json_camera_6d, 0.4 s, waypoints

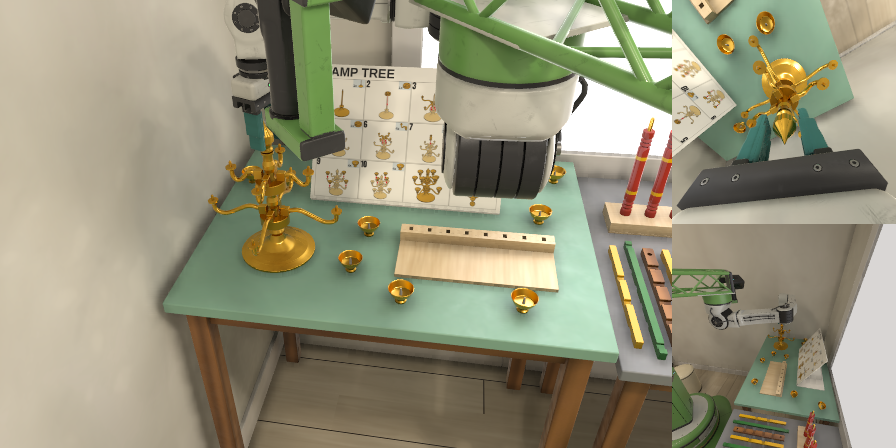R -125 -156 1084, 4 81 59, -53 52 -67, 40. Base. Camera 765, -4 -81 -59
{"arm": {"position": [-0.125, -0.156, 1.084], "rotation": [0.850, 0.285, -0.443, -0.525, 0.520, -0.673], "gripper": 0.040}, "base": [0.000, 0.000, 0.000]}

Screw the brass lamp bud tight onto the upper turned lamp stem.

{"arm": {"position": [-0.125, -0.156, 1.084], "rotation": [0.847, 0.288, -0.446, -0.530, 0.518, -0.671], "gripper": 0.000}, "base": [0.000, 0.000, 0.000]}
